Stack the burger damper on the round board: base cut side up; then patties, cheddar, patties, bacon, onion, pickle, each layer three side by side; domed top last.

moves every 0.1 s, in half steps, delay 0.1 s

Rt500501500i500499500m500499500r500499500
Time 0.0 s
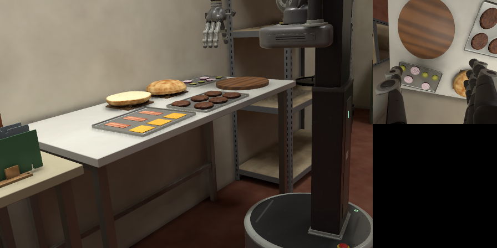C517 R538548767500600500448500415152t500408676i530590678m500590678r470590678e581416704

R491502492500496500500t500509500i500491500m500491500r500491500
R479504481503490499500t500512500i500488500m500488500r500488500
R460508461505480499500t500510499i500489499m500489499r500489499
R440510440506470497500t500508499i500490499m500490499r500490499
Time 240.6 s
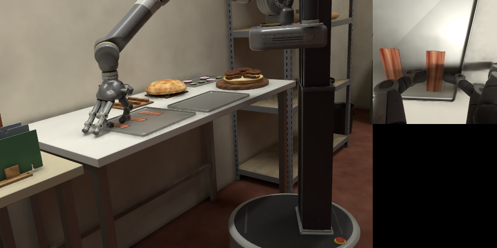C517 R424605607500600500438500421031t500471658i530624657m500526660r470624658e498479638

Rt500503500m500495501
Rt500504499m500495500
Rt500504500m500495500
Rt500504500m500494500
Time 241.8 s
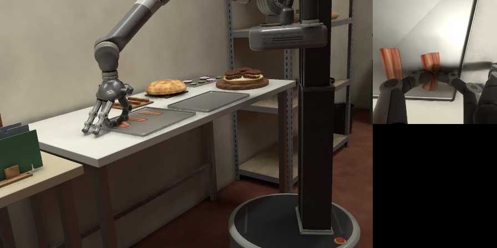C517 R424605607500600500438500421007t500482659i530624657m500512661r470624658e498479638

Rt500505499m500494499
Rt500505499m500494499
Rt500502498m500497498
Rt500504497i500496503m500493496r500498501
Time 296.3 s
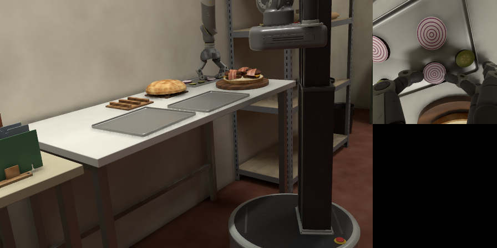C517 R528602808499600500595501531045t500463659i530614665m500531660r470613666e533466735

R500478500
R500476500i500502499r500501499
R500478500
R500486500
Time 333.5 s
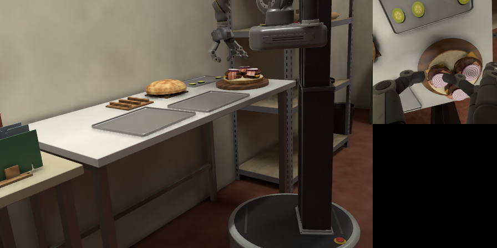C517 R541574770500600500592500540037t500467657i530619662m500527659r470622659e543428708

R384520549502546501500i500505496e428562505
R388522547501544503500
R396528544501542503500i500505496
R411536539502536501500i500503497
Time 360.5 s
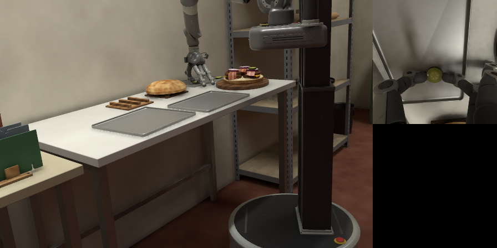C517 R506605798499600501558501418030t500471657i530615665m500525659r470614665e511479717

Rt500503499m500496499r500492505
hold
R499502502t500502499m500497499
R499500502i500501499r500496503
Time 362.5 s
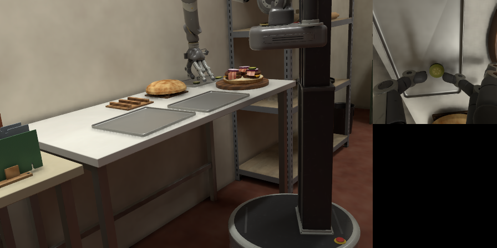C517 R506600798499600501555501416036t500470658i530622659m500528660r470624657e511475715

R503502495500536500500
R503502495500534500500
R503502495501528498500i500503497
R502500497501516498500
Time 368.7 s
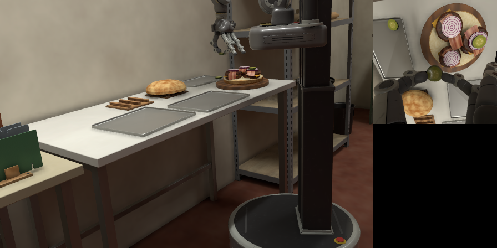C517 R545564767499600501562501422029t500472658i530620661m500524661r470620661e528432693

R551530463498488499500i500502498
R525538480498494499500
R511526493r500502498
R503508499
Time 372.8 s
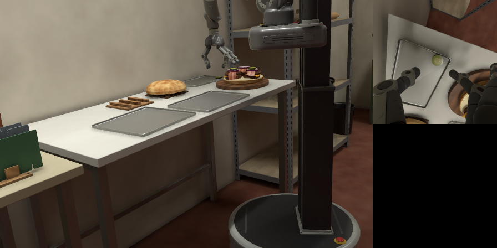C517 R537586823501600499590499456070t500452675i530625657m500545677r470625657e532469735

hold
hold
R498500499
R500502500
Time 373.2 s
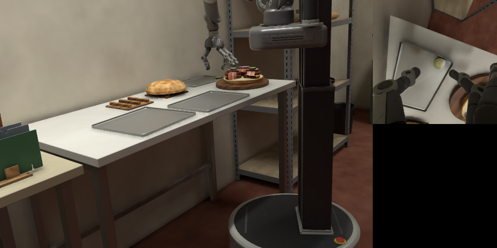C517 R536588824500600500590500457070t500452675i530625657m500545677r470625657e533472737

R500514500
R501528503500502500500
R500540504
R500544504500502500500
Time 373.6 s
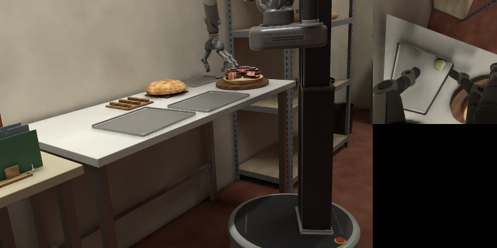C517 R536592824500600500590500456070t500452675i530625657m500545677r470625657e533474738

R502538501
R500524500
R494514503
R487506506
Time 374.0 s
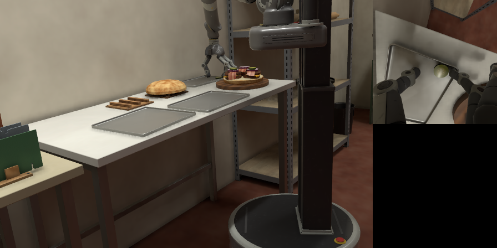C517 R536599825500600500589500455070t500452675i530625657m500545677r470625657e533479740

R482502508
R479502509
R482502508
R483500509
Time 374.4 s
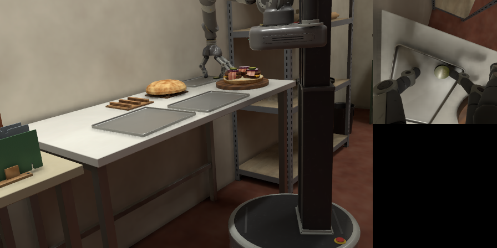C517 R532600826500600500589500455070t500452675i530625657m500545677r470625657e532482740

hold
R497500501
hold
hold
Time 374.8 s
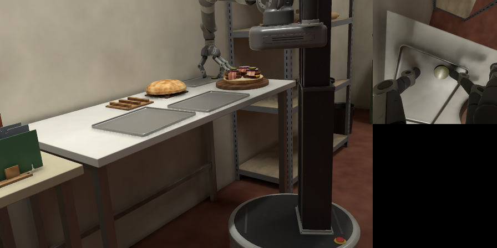C517 R531600827500600500589500455070t500452675i530625657m500545677r470625657e532484741

R504500498502502501500t500506492m500492487
R507502495t500511486m500488483
R509504492502504501500t500511485m500489487
R510504490500506500500t500507494m500501501r500500501
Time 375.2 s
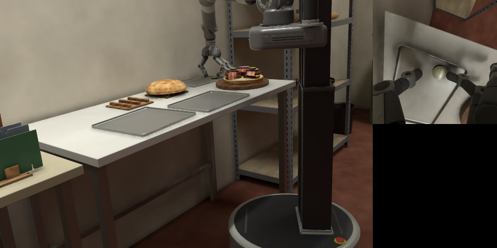C517 R532600827500600501589501454051t500461666i530625657m500534663r470625657e532483740

R512504491500506500500t500500502i500495504m500499502r500495504
R511506493501504503500t500496503i500501500m500498498r500499500
R507508495t500497497i500501499m500498495
R505508499500502500500t500502496m500499497
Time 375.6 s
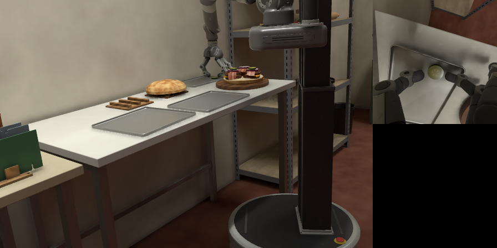C517 R534602825498600501587502451046t500463662i530624658m500532662r470619662e532481740

R503510499t500503496m500499499
R500508500t500505497i500496504m500496498r500503498
R500508500t500498501i500501500m500499500r500506495
R500508500t500502499i500498502m500497499r500504496
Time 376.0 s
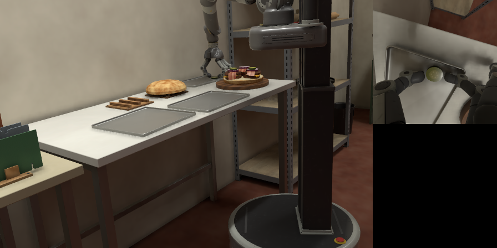C517 R534604825499600501587502450040t500466658i530623658m500530659r470620661e532482740

Rt500501500i500501499m500502501r500503497
Rt500501500i500502498
Rt500505500i500503497m500497501
Rt500506500i500503497m500495500
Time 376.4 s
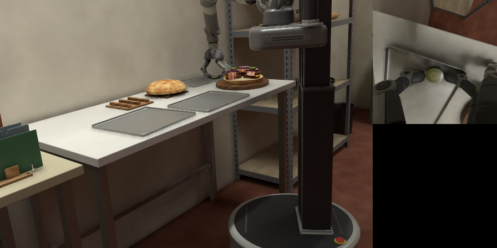C517 R534605825499600501587502450041t500467658i530622660m500531660r470624657e532483740

Rm500495500
Rt500504500m500496500
Rt500499500m500499500
Rt500501499i500502498m500496498r500498502
Rt500503498i500498502m500492497r500493506
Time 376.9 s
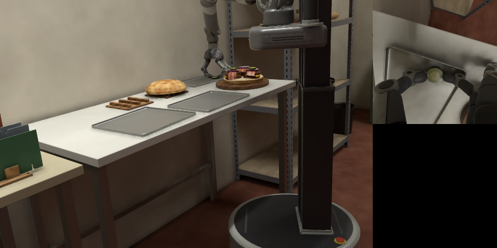C517 R534605825499600501587502450032t500471658i530621660m500527661r470624657e532483740

Ri500494505
Ri500492506r500492506
Rt500504499i500492506r500492506
R500498500i500493505m500495498r500492506
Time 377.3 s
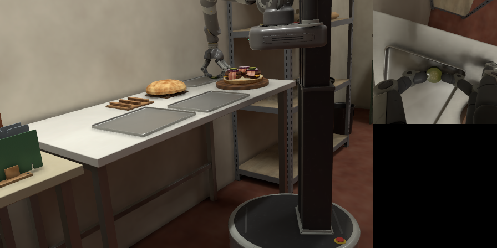C517 R534605825499600501587502450029t500471657i530616665m500523659r470617663e532483740

Ri500493505r500492505
Ri500494504m500494498r500492505
Rt500504499m500495499r500492505
Rr500492505
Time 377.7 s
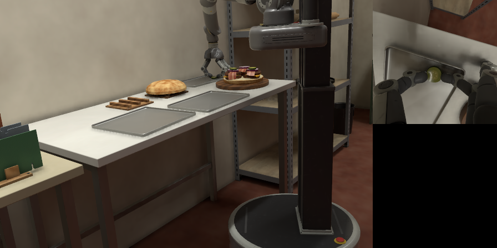C517 R535604825499600501587501450027t500472658i530611668m500523659r470610668e532483740

Rm500496499r500492505
Rt500503499i500499501m500497499r500494503
Rt500502499i500501499m500498499r500498501
Ri500504497m500498500r500502499
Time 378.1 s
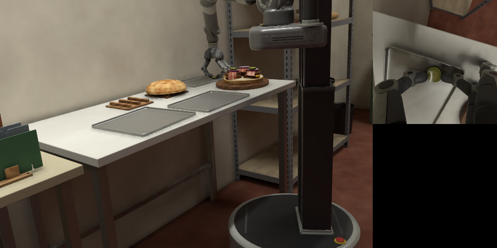C517 R535604825500600500587500450027t500472658i530610669m500523660r470608670e532483740

R498502499i500508494m500498500r500505497
R498500499i500510493m500498500r500506496
R500498500i500509493r500507495
R502496501i500506495m500498499r500506495
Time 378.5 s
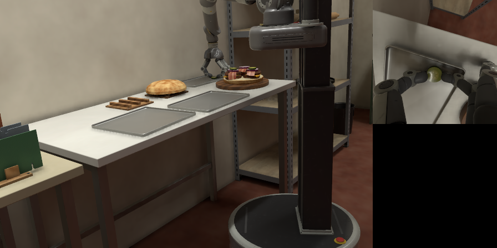C517 R534604825499600500587501450028t500472658i530615665m500524661r470612667e532483740

R500494500t500501500r500505496
R500494500i500503497r500504497
R500492500i500503497r500503498
R500492500r500502498
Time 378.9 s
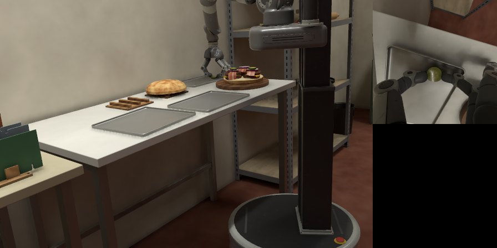C517 R534603825499600501587502450029t500472658i530619662m500524661r470619662e532482740

R500490500
R500484500i500505496r500501499
R500476500
R501474498
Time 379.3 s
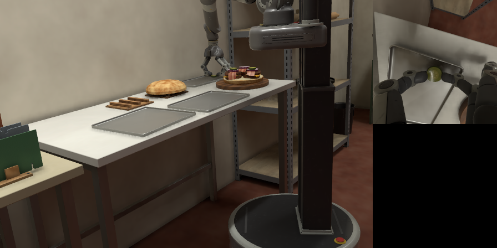C517 R534600825499600501587502450029t500472658i530618663m500524660r470621660e532480739

R500478500
R498486499
hold
hold
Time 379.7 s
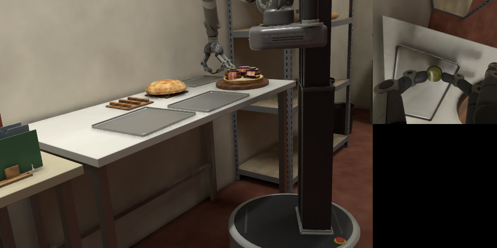C517 R534596825499600501587502450029t500472658i530622659m500524660r470622660e532477738

hold
R505478496500498500500
R509454489500494500500
R515426481500488500500
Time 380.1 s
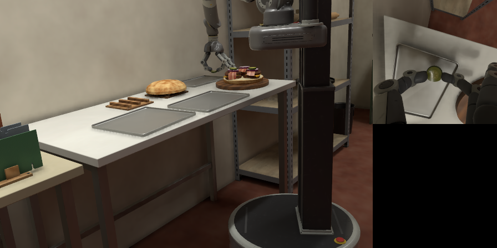C517 R535593824499600501587502451029t500472659i530622659m500524660r470621660e532475738

R524408470500484500500
R533404459498478499500
R541414448498472499500
R551430435498464499500
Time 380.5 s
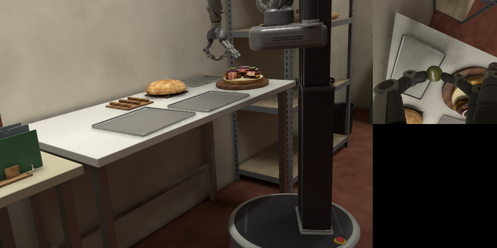C517 R541574816499600501593502465029t500472659i530622659m500524660r470621660e534458731

R562446425498458499500
R566468418498454496500
R569486415498452496500
R569496413498452499500
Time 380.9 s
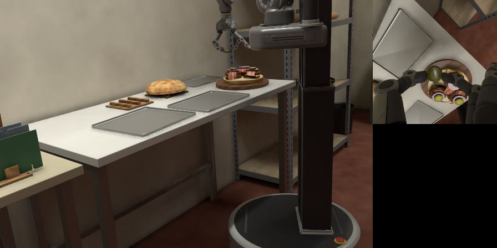C517 R554564800499600501600501496029t500472659i530622659m500524660r470621660e541439721

R570500414498452499500
R565506419497456498500
R553516431498462499500i500502498m500502500r500503497
R536530454499476497500
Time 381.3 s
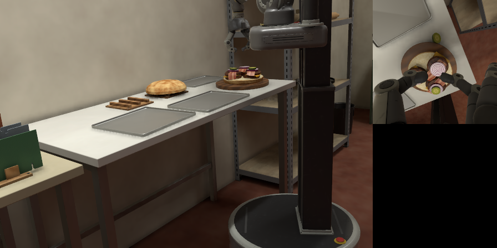C517 R569565781499600501595501531026t500473658i530622659m500522660r470622660e553426713

R515524481i500502498
R502508497498498499500i500503497
hold
hold
